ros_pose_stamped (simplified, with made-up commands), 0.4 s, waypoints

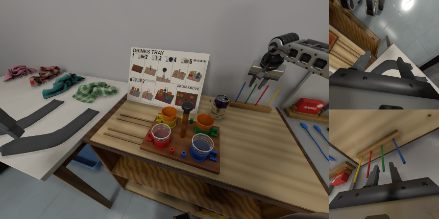R 528 -574 148, 24 -25 -94, 73 69 0, 29. L 345 300 243, 0 0 -100, 0 100 0, 75. Base. Head -13 41. Camera 122 -19 444, 73 -16 -66, -22 -98 0
right_pose: {position: {x: 0.5283, y: -0.5735, z: 0.1480}, orientation: {x: 0.389, y: 0.905, z: -0.070, w: 0.160}}
right_gripper: {position: 0.0288}
left_pose: {position: {x: 0.3452, y: 0.2998, z: 0.2427}, orientation: {x: 0.000, y: -1.000, z: 0.001, w: 0.001}}
left_gripper: {position: 0.0745}
base: {forward: 0.0000, left: 0.0000, turn_left: 0.000}
head: {pan: -0.221, tilt: 0.721}

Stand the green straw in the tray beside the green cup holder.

right_pose: {position: {x: 0.5284, y: -0.5735, z: 0.1378}, orientation: {x: 0.388, y: 0.905, z: -0.068, w: 0.160}}
right_gripper: {position: 0.0283}
left_pose: {position: {x: 0.3450, y: 0.3000, z: 0.2428}, orientation: {x: 0.000, y: -1.000, z: 0.001, w: 0.001}}
